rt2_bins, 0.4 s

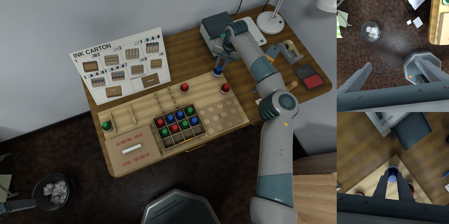R 717 -595 102, 0 0 -100, -78 -62 0, 24. L 498 391 300, 0 0 -100, 0 -100 0, 128. Base. Camera 358 -89 993, 28 -16 -95, -48 -88 1

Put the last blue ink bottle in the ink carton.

0 109 166 166 128 128 128 255 128 128 128 128 128 128 0 128 128 128
